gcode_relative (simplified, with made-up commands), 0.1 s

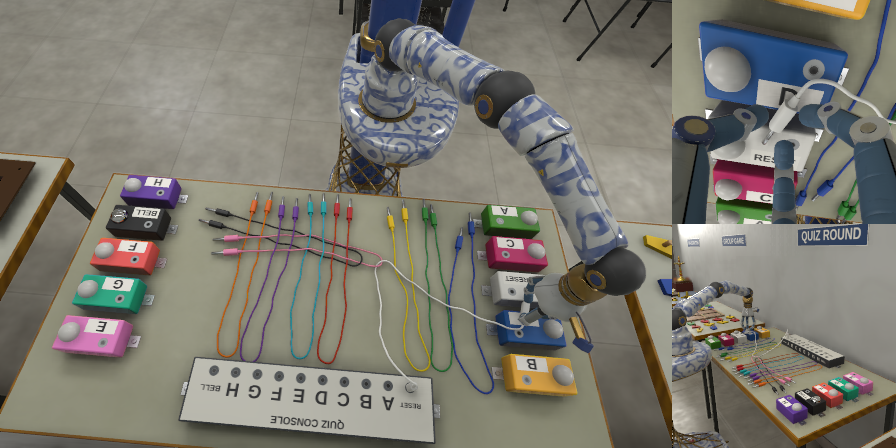R 604 326 91, -5 3 -100, -33 -94 -1, 30, tips 0 -23 147, 20 11 146, -20 11 147. Base. Camera 858 -104 844, -49 -1 -87, -8 100 3

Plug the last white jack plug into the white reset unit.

G91 G1 X-4.3 Y-0.6 Z-5.7 A-0.1 B-1.3 C0.0 S30.5
